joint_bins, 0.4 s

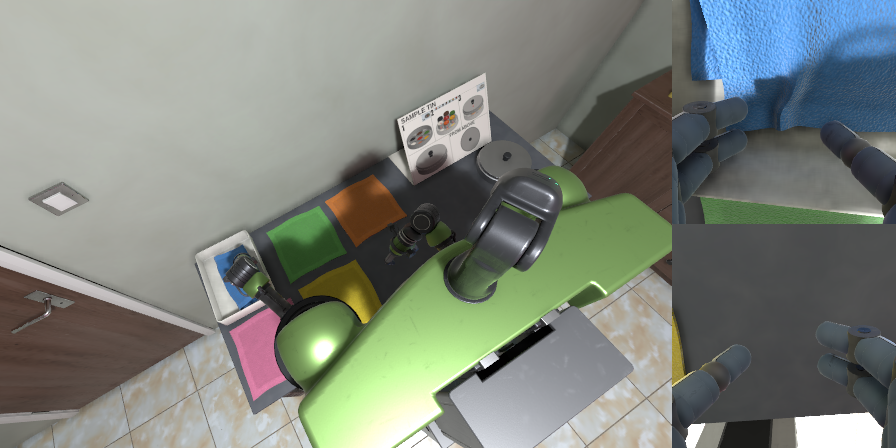R joints -7 -24 139 41 -104 111, 288 -123 882, 0 0 -100, 0 -100 0, 43, tips 0 -30 145, 12 29 146, -12 29 146. L joints 19 4 104 12 -70 162, 528 356 831, 0 0 -100, 100 3 0, 47, tips 0 33 146, 12 -32 147, -12 -32 147. Torso joints 614. Base. Camera -17 188 1980, 44 -15 -89, -50 -86 -10

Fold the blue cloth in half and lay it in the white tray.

128 128 128 128 128 128 86 128 128 128 128 128 128 128 128 128 127 127 122 126 135 130 95 128 128 128 128 128 128 128 128 128 128 128 128 128
